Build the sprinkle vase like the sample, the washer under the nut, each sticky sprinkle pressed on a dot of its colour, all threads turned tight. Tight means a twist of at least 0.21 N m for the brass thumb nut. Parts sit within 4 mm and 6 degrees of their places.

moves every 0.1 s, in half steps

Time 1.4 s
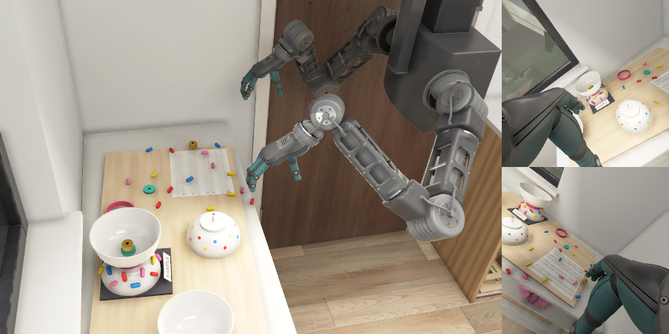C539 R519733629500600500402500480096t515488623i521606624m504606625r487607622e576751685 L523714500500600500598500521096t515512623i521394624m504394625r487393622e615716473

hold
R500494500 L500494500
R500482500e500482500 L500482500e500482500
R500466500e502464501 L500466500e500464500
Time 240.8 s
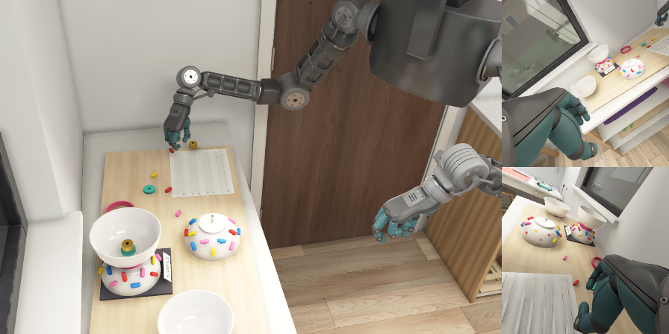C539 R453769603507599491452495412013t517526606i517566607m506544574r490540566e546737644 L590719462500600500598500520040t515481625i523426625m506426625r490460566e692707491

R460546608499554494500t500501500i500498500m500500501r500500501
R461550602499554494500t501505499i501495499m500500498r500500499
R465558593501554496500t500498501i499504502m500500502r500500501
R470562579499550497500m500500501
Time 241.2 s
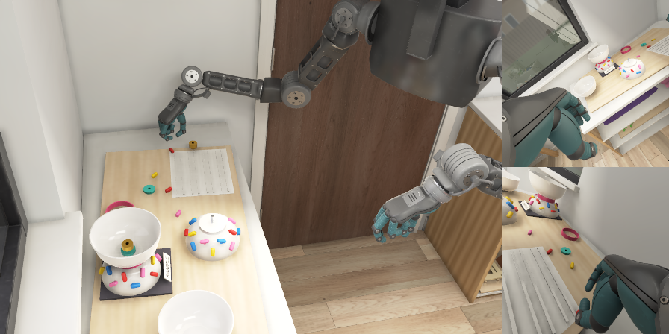C539 R445780626506599487421497439006t517531605i518562606m506543573r490540565e548737647 L590719462500600500598500520040t515481625i523426625m506426625r490460566e692707491

R480554550501534498500t500497501i499504501r500500501
R491540520501516498500
R497520505500506500500
R498506499
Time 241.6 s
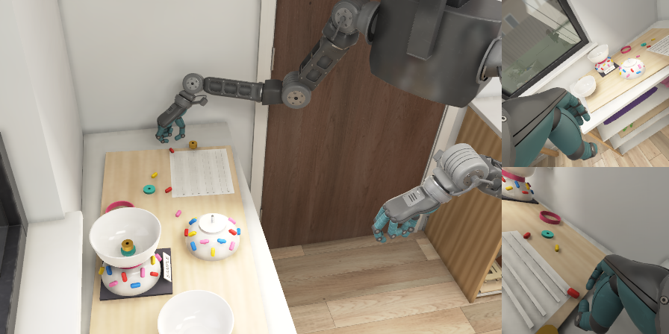C539 R442789633505599485412498453011t517529606i517566608m506543574r490540566e549738647 L590719462500600500598500520040t515481625i523426625m506426625r490460566e692707491

hold
hold
hold
R500500500
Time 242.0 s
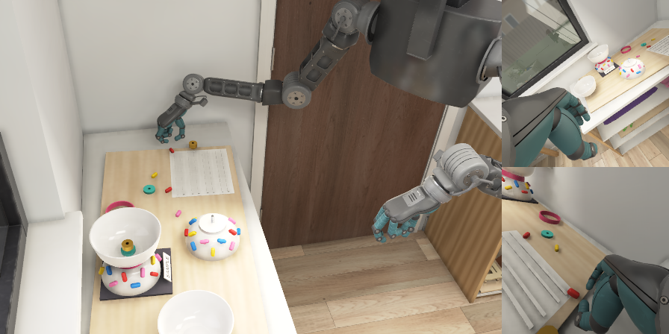C539 R442789633505599486412498453011t517529606i517566608m506543574r490540566e549738647 L590719462500600500598500520040t515481625i523426625m506426625r490460566e692707491

R501506491508502503500e507506486
R501518477519508508500
R501524467521508512500
R501526474514506507500
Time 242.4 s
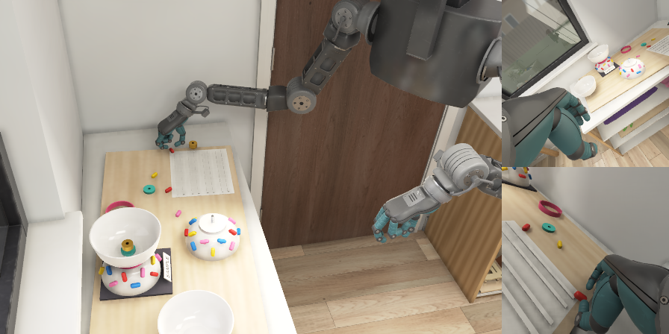C539 R442792629500600496410498456011t517529606i517566608m506543574r490540566e552740643 L590719462500600500598500520040t515481625i523426625m506426625r490460566e692708491

R500522490508504503500
R498516499
R500510500
R500506500
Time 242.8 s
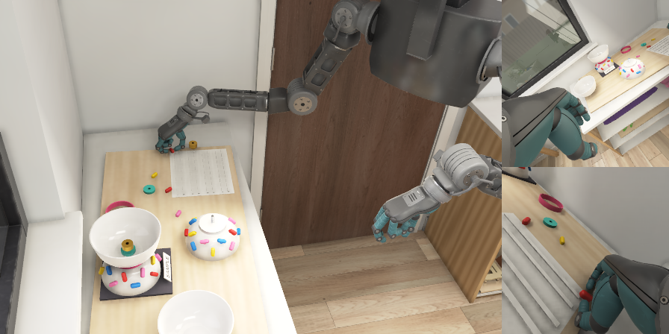C539 R442796628498600499410498457011t517529606i517566608m506543574r490540566e553740641 L590719462500600500598500520040t515481625i523426625m506426625r490460566e692708491

hold
hold
R500500500
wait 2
Rt500505500i500495500
R501500498
Ri500495500
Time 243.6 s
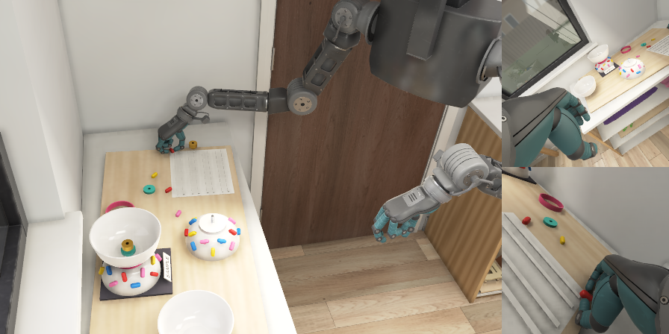C539 R442796628498600499410498457007t517531606i518563608m506543574r490540566e553740641 L590719462500600500598500520040t515481625i523426625m506426625r490460566e692708491

R501498498i500495500
R500496500t500501500
R500496500t500502500i500498500
R500496500
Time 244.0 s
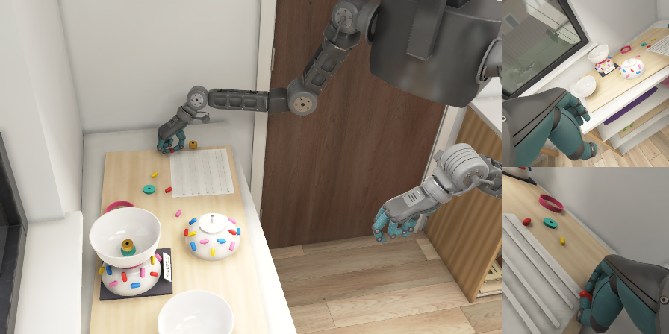C539 R442795627498600499410498457002t517534607i518558608m506543574r490540566e553740641 L590719462500600500598500520040t515481625i523426625m506426625r490460566e692708491

R500496500t501501499i501497499m500500499r500500499
R502496501t501503497i501494497m500500497r500500497
R502494501t501505497i502493496
R500490500i501494497m500500497r500500497
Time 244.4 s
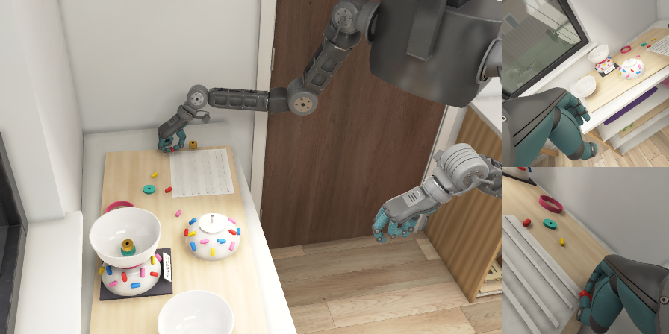C539 R442794627498600499410498457000t518535605i519556607m506543572r490540564e553740641 L590719462500600500598500520040t515481625i523426625m506426625r490460566e692708491

R498488499t500506498i501494498m500500497r500500497
R498492499m500500497
Rt500505498m500500497r500500497
Rt500503499i500496498m500500497
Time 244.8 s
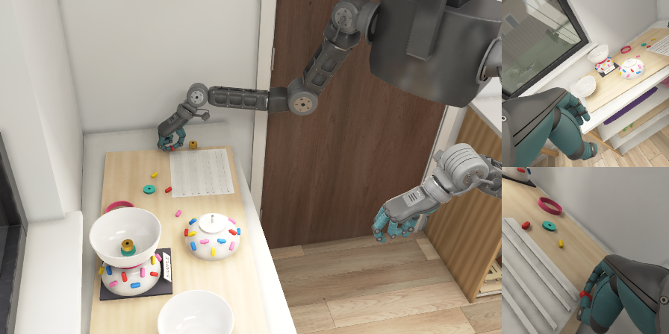C539 R442793627498600499410498457000t517535606i519556608m506543568r490540561e553740641 L590719462500600500598500520040t515481625i523426625m506426625r490460566e692708491

Rt500502499i500497498m500500497r500501497
R501496498502498501500t500501500i500498499m500501498r500501499
R507478493502494504500i500499499m500501501r500501501
R516460487502488508500t500501500m500500503r500500503
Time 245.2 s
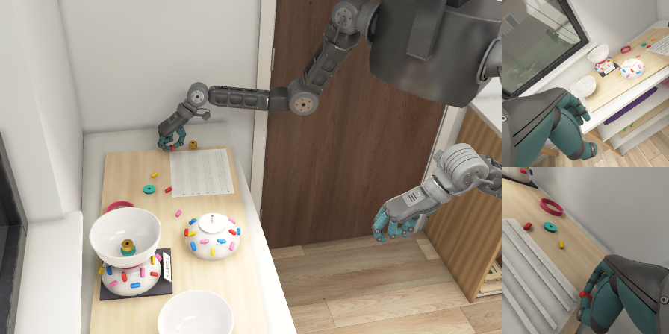C539 R443791627497600500410497456001t517534606i519556608m506544565r490541558e554741642 L590719462500600500598500520040t515481625i523426625m506426625r490460566e692708491

R528454473504474515500m500499504
R538460463509460523500m500500503r500499503e546510536
R545470453510454528500t501500500m500500503e549506556
R548478451508452527500i500499500r500500502e547502555
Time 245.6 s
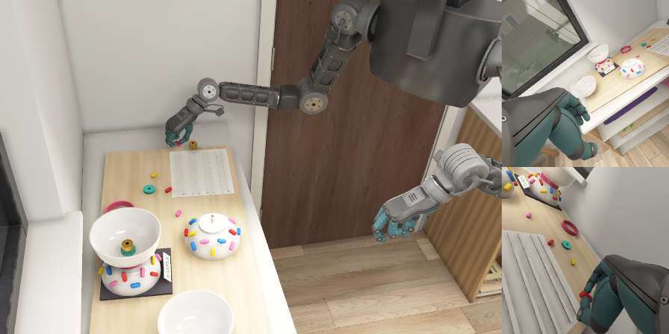C539 R448782621484599502423489437001t517534607i519556608m507544569r490541562e563743649 L590719462500600500598500520040t515481625i523426625m506426625r490460566e692708491

R551484450508452527500m500500502r500500502
R551488447508454527500
R552492446508454527500m500500502
R552492446510452528500
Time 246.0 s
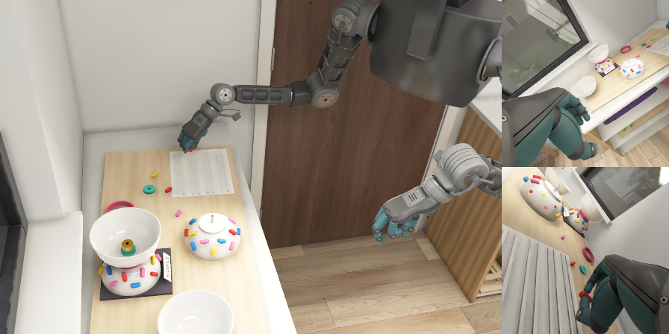C539 R460779608460592498457480412001t518534607i518556608m507543572r490541564e572742658 L590719462500600500598500520040t515481625i523426625m506426625r490460566e692707491

R552494446510452528500
R552498446508454527500r500500501e518490534
R552500446508454527500e511490530
R550500445508452527500t499500499e503488531
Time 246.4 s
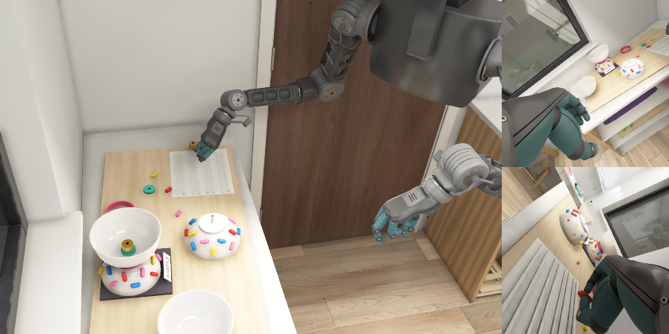C539 R471778596444582488495482402001t518534607i518556608m507543573r490541565e576740666 L590719462500600500598500520040t515481625i523426625m506426625r490460566e692708491

R550500445508452527500
R550500445510452528500
R550502445510452528500t500502500i500498499r500500499
R547504445508454527500t501504499i501497498m500500498r500500498
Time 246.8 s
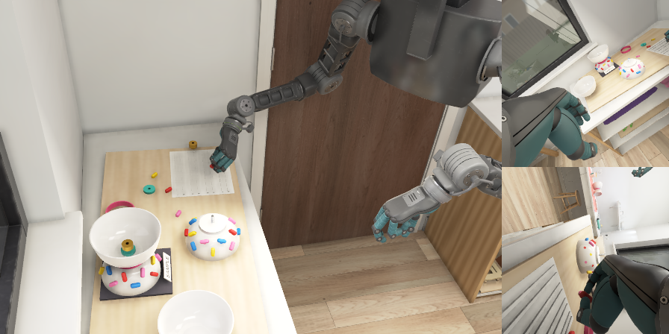C539 R482777583435570471533492406001t517534606i518556608m507543573r490541565e574737672 L590719462500600500598500520040t515481625i523426625m506426625r490460566e692707491

R545506446508454527500i501496498m500500497r500500497e478494507
R544506443510452528500m500500497r500500497e474496502
R542506442510452528500t500502499i500497499m500500497r500500497e467494499
R540506445508454527500i500498499r500501498e465494495
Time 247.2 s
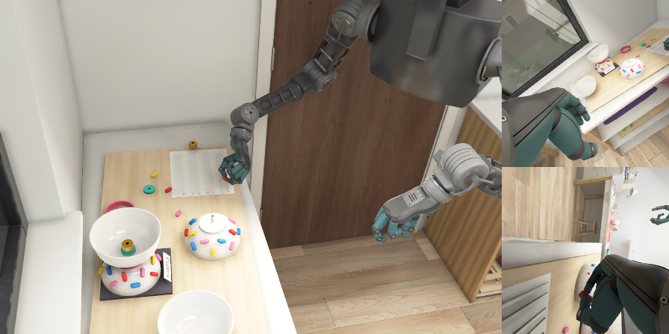C539 R490778572434560455560506420000t518534606i519556608m507543570r490541561e569736673 L590719462500600500598500520040t515481625i523426625m506426625r490460566e692707491

R537508446508454527500t500501499r500501500e461496490
R536510445510452528500t500501500i500499499m500500501r500500501e456498482
R531510444510452528500m500500502r500499502
R525510442508454527500m500500503r500499502
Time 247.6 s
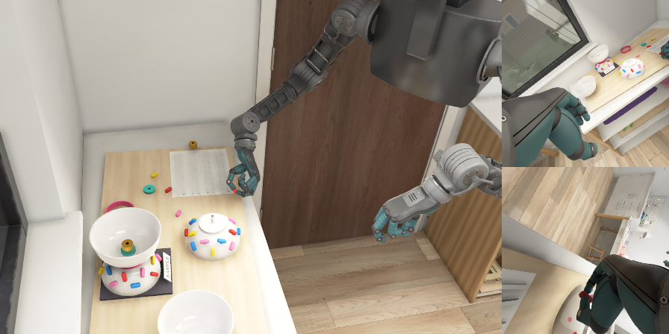C539 R499780557443549434582529451001t518534607i519556608m507543569r490541561e560735669 L590719462500600500598500520040t515481625i523426625m506426625r490460566e692707491

R518512442508454527500r500500502
R510514444509456526500
R497514454508470517500m499500501r500500501
R490512469503484509500r500500501
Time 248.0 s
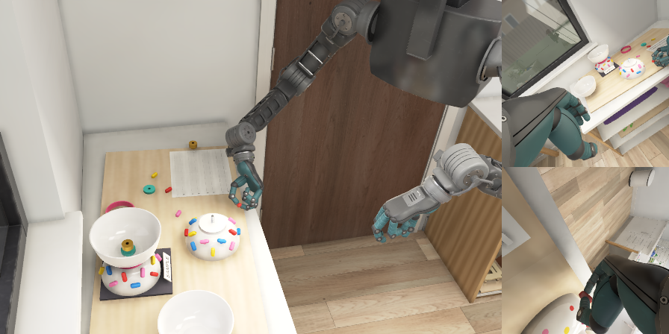C539 R502782546456544422586545477001t518534607i519556608m507543571r490541563e549735661 L590719462500600500598500520040t515481625i523426625m506426625r490460566e692707491

R494508484m500500501
Rm500500501r500500501
hold
hold
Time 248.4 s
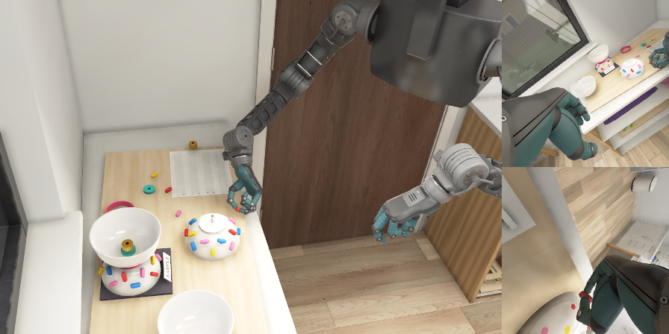C539 R501784543458544421586548481001t518534607i519556608m506543572r490541564e548735658 L590719462500600500598500520040t515481625i523426625m506426625r490460566e692707491

R492504487503506507500
R484510474504510512500i500499500
R482514470502510511500
R481516478503506507500
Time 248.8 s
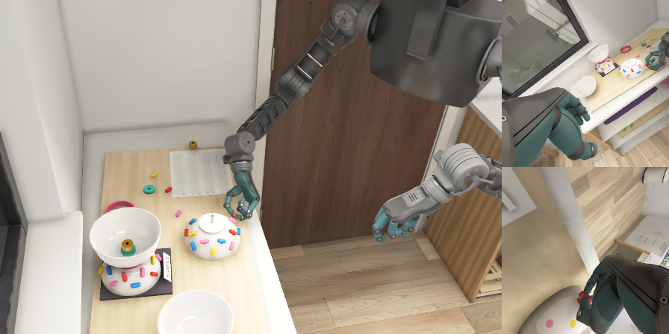C539 R498786538451542424581554477001t518534607i518556608m506543572r490541564e548736654 L590719462500600500598500520040t515481625i523426625m506426625r490460566e692707491

R485512483
R489508488
R493506493
R496504495
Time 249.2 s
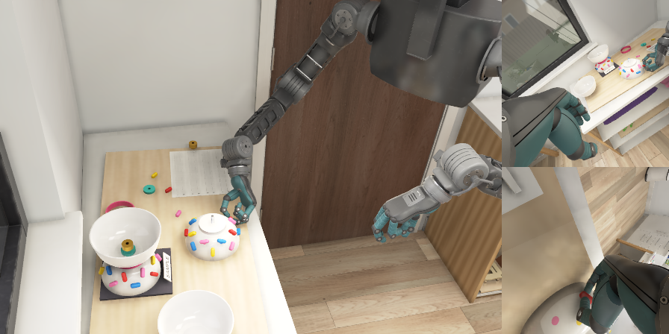C539 R496787536450542424581554477001t517534607i518556608m506543572r490541564e547736651 L590719462500600500598500520040t515481625i523426625m506426625r490460566e692707491

hold
hold
hold
R500502500
